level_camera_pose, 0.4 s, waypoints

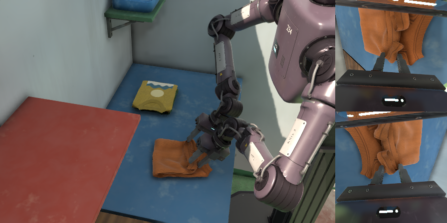R 125 932 954, -57 82 0, -82 -57 0, 38. L 125 932 845, -56 83 0, 83 56 0, 32. Base. Camera 987, 1 64 77, 100 -2 0
R531733488443582500418443500038 L531733461444583500583556500032 B500500500

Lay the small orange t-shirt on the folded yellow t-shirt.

R530732488456590500410456501072 L530732462457590500590543499072
